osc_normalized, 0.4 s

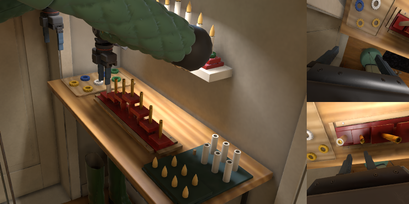R 691 102 125, -2 0 -100, -21 -98 0, 36. L 649 359 222, 0 0 -100, -17 -99 0, 110. Base. Camera -169 -800 684, 71 53 -47, 62 -78 5

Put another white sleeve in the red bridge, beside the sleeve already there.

[-0.160, -0.575, 0.067, 0.002, -0.025, -0.191, 0.34, -0.002, -0.004, 0.002, 0.000, 0.000, 0.000, -1.00, 0.000, 0.000, 0.000]
